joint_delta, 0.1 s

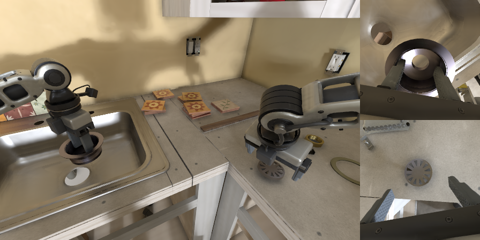R joints 119 18 -121 106 -94 74 -64, 472 -94 1005, 39 -23 -89, -51 -86 0, 104. L joints 37 82 -26 113 89 -102 15, 352 406 1003, -1 0 -100, -21 -98 0, 55. Torso joints 426. Camera 124 30 1319, 79 28 -55, 34 -94 0

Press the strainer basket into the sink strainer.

R491501493494490493498500 L486513498484500520476513
